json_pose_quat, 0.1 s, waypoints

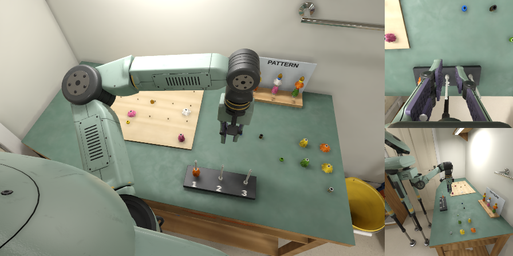R 570 -162 156, -1 0 -100, 0 -100 0, 22. Base. Camera 178 -151 738, 56 15 -82, 22 -97 -2
{"arm": {"position": [0.570, -0.162, 0.156], "rotation": [0.002, -1.000, -0.002, 0.004], "gripper": 0.022}, "base": [0.000, 0.000, 0.000]}

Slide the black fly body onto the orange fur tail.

{"arm": {"position": [0.605, -0.197, 0.125], "rotation": [0.000, -1.000, 0.000, -0.002]}, "base": [-0.001, 0.000, 0.000]}
